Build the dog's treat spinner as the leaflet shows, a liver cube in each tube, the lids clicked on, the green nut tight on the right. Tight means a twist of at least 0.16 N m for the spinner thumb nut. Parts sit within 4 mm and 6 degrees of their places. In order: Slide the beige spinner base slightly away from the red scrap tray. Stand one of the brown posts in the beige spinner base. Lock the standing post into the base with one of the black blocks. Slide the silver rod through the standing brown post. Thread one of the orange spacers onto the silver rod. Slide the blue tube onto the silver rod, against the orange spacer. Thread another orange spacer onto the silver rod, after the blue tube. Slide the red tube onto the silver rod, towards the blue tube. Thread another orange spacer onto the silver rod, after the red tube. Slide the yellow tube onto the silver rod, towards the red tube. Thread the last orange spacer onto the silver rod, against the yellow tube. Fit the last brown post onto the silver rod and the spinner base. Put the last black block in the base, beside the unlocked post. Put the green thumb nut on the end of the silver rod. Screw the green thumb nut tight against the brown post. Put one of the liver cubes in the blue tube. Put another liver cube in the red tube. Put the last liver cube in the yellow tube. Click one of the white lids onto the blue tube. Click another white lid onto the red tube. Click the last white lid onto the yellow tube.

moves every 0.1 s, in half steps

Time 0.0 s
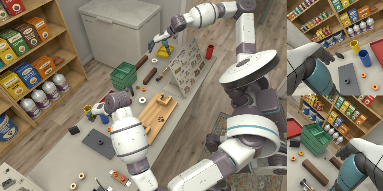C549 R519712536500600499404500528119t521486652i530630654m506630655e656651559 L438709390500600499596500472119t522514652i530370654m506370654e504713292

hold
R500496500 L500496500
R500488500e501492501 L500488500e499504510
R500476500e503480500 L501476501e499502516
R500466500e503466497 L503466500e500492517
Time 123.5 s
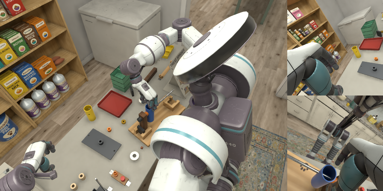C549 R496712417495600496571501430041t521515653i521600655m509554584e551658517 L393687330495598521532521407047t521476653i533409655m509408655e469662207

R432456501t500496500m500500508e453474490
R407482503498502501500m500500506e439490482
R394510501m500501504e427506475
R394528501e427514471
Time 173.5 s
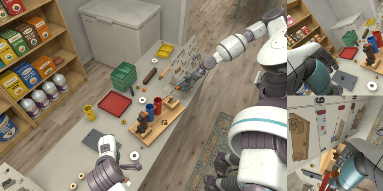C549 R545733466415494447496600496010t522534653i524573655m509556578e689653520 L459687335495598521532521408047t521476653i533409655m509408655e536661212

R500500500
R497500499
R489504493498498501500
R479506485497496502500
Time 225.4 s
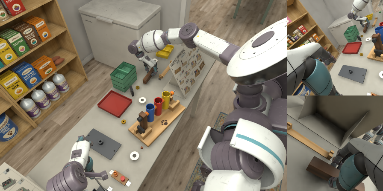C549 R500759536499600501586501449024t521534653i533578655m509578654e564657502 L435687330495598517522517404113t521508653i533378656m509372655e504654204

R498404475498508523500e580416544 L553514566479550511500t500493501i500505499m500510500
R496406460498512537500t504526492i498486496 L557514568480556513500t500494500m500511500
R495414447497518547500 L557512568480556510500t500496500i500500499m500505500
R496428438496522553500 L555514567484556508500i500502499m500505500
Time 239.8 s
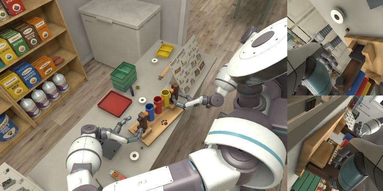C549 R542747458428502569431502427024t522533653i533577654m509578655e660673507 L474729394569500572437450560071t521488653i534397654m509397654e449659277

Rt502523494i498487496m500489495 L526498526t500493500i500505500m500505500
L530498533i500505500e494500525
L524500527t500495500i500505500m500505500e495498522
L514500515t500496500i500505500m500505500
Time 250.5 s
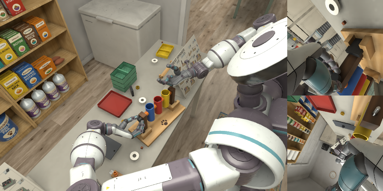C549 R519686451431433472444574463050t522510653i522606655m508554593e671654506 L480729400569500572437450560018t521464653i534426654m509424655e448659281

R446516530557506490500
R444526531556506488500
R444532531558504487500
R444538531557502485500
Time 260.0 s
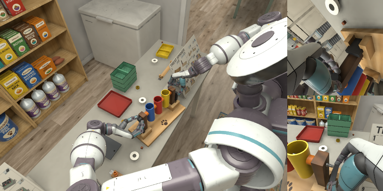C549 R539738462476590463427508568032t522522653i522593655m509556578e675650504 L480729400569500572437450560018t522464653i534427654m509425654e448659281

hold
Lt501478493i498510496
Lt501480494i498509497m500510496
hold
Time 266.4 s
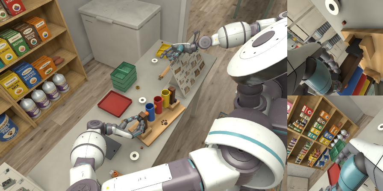C549 R526691496422515439448539576047t522511653i521604655m508554593e692644494 L480729400569500572437450560018t522464653i534427655m509425654e448659281

R484484579452532514500
R484488579452532514500
R484488583448534514500
R488492586446534513500
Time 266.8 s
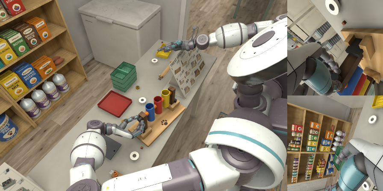C549 R522687513411490456459560569047t522512653i521604655m508554593e690649495 L480729400569500572437450560018t522464653i534427655m509425654e448659281

R490496577451532512500
R492500574452532514500
R495502574452532514500
R498504575452532514500
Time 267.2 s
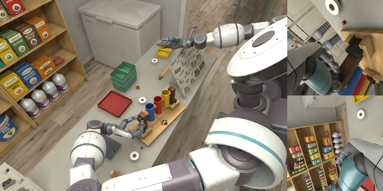C549 R521686528406472480466576555047t522512653i521604655m508554593e687652497 L480729400569500572437450560018t522464653i534427655m509425654e448659281

R502510574451532512500
R505512571449532513500
R508516568449534513500
R511516566451534512500
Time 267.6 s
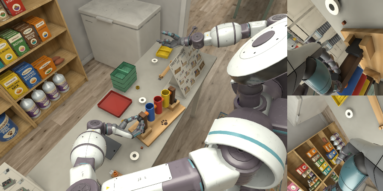C549 R522687546409462517468590529047t522512653i521604655m508554593e683651499 L480729400569500572437450560018t522464653i534427655m509425654e448659281

R515518564452532509500
R517522565452532509500
R521524563451534512500
R521528560451534512500 Lt500480494i498510496m500510496
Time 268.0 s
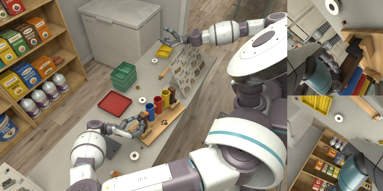C549 R526692561420467550464593505047t522512653i521604655m508554593e681649501 L480729400569500572437450560018t522464653i534427655m509425654e448659281

R524526560453534511500
R526528559453534511500
R529532557453536511500
R533532555453536511500
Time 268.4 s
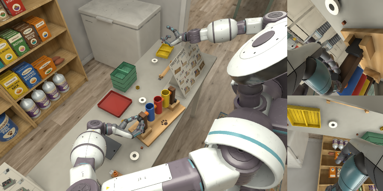C549 R532698574437482576455588483047t522512653i521604655m508554593e678648503 L480729400569500572437450560018t521464653i534427654m509424654e448659281

R533534552453536511500
R533534552453534511500
R535534551454536510500
R537536550453536511500
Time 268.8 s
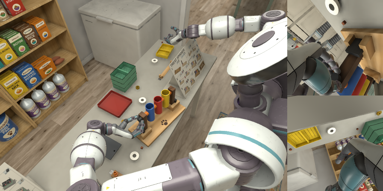C549 R540706586459507591442575468047t522512653i521604655m508554593e675647504 L480729400569500572437450560018t521464653i534427654m509424654e448659281

R539536546453536511500
R539536546453536511500
R541538545454538510500
R541540543454538510500
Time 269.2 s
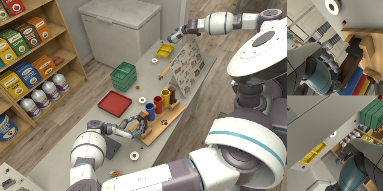C549 R549715595481535592428558463047t522512653i521604655m508554593e671646506 L480729400569500572437450560018t521464653i534427654m509424654e448659281

R542540540454536510500
R542538537454536513500
R543538534454538513500
R542540533454538513500
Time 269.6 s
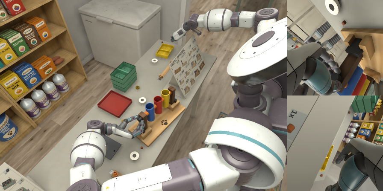C549 R558725602500563578414540467047t522512653i521604655m508554593e667646508 L480729400569500572437450560018t521464653i534427654m509424654e448659281

R541542531455536515500
R541544531455536515500
R540544529455536515500 Lt502480494
R539544527457536515500e461504513
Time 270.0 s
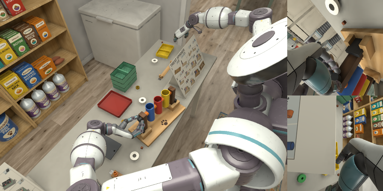C549 R567735608509585552404522480047t522512653i521604655m508554593e660647511 L480729400569500572437450560018t521464653i534427654m509424654e448659281

R538548523457538515500e458506512
R536550522459538517500
R530560521457538518500
R526570522460538519500
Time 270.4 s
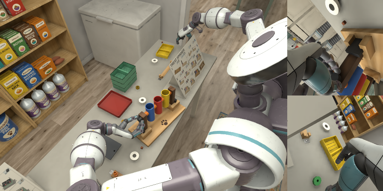C549 R574746611508597521400508502047t522512653i521604655m508554593e650650513 L480729400569500572437450560018t521464653i534427654m509425654e448659281

R519574519464536518500
R511566514471530514500
R505548508482520509500
R501524502493510504500
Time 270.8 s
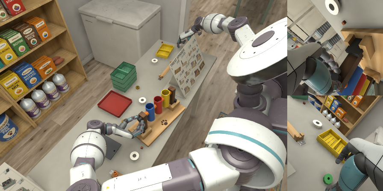C549 R576759613500600498402500522047t522512653i521604655m508554593e637662515 L480729401569500572437450560018t521464653i534427654m509425654e448659281

hold
R500498500
R500498500500500500500
hold
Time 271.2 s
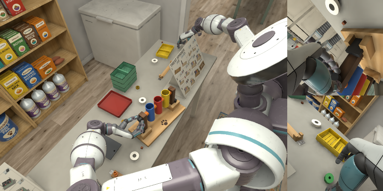C549 R576760613499600498403500524047t522512653i521604655m508554593e637663515 L480729400569500572437450560018t521464653i534427654m509425654e448659281

hold
R504520502503500498500t500504500i500497500e501516497
R506538501505500497500t500506500i500495500e500530496
R507550500e494538494
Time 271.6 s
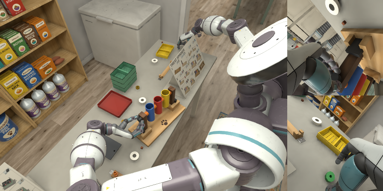C549 R577764613500600499403501524043t522514653i521602655m508554593e637666514 L480729400569500572437450560018t521464653i534427654m509425654e448659281

R503542501t500505500i500495500e490534495
R501526502t500504500i500495500e491522494
Ri500495500e498506497 Lt502478493m499511495
Rt500503500i500495500 Lt502480494m499510496
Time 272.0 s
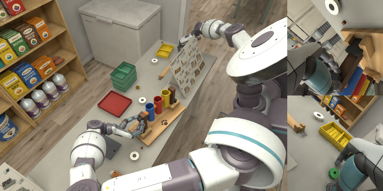C549 R577769613500600500403500524035t522519653i521596655m508554593e635671514 L480729401569500572437450560018t521464653i534427654m509425654e448659281

Rt500503500i501495500
Rt500504500i501494500
Rt500504500i501494500
Rt500504500i500495500
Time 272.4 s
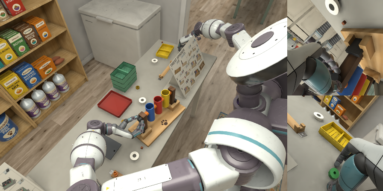C549 R577769613500600500403500524029t521523653i522590655m509554593e635670514 L480729400569500572437450560018t522464653i534426654m508425654e448659281

Rt500504500i500495500
Rt500504500i500495500
Rt500504500i501495500
Rt500504500i501495500
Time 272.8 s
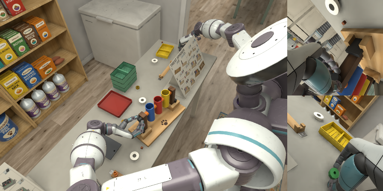C549 R577769613500600500403500524021t522528653i523584655m509554593e635670514 L480729400569500572437450560018t522464653i534426654m508425654e448659281

Rt500504500i501495500
Rt500504500i500495500
Rt500504500i500498500
Rt500504499i500495498m500500499
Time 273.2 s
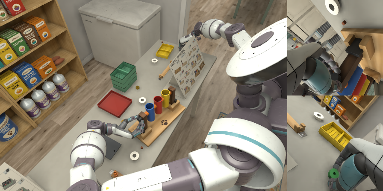C549 R577769613500600500403500524016t522531653i523580655m509554593e635670514 L480729400569500572437450560018t522464653i534426654m508425654e448659281

Rt500509498i501490497m500500496
Rt501513497i502486496
Rm500500496
Rt501514497i502487497m500500496
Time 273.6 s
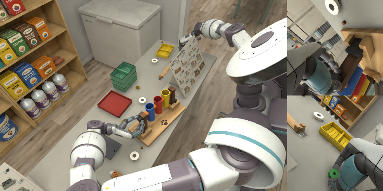C549 R577769613500600500403500524014t522532653i523578654m509555589e635670514 L480729400569500572437450560018t522464653i534426654m508425654e448659281

Rm500500496
R500496500i502487496m500500496
R501470497m500500496
R500440496499502503500
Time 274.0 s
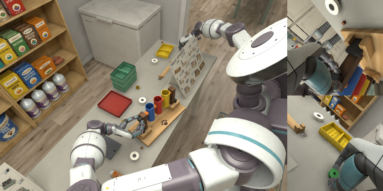C549 R577767613501600500403501524014t522532653i523578655m509555584e637669514 L480729400569500572437450560018t522464653i534427654m508425654e448659281

R496412486494506509500m500500496
R489400476487510513500
R479400466483512518500
R472406459480514520500m500501498
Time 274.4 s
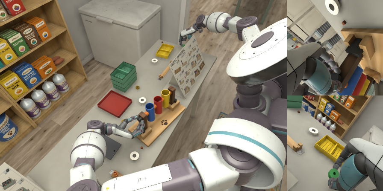C549 R574748608493600493405495530014t522532653i523578654m509555580e650659513 L480729400569500572437450560018t522464653i534426654m508425654e448659281

R464414451476516522500
R461416446473518522500
R459420443472518523500
R460424440472516523500
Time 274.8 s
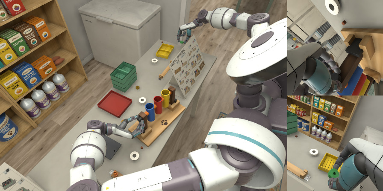C549 R566731597477595478410488543015t522532653i523578654m509556579e662653510 L480729400569500572437450560018t522464653i534426654m508425654e448659281

R462426436471516521500
R463428431470516519500
R468432428467516519500
R474436422466516517500
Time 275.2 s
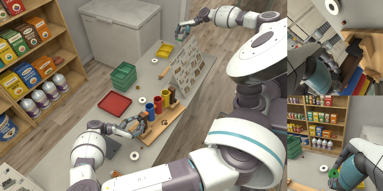C549 R558715582462585463418487555015t522532653i523578654m509556579e672650505 L480729400569500572437450560018t522464653i534426654m508425654e448659281

R481442417462516515500
R485446413461514513500
R493452407460512511500
R498458404460512509500
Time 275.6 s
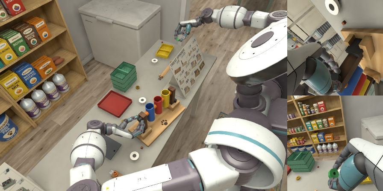C549 R555703564451569447425497566015t522532653i523578654m509556579e683646500 L480729400569500572437450560018t522464653i534426654m508425654e448659281

R504466402459512507500e556488465
R507472399458512505500e553494464 Lt501480494
R513480397458510501500
R516488395457510499500
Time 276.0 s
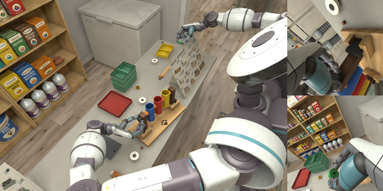C549 R556696542444551435431514571015t522532653i523578654m509556579e694644492 L480729400569500572437450560018t522464653i534426654m508425654e448659281

R518500394456508495500
R516504395455508493500
R518512394456508490500
R518522394456510487500
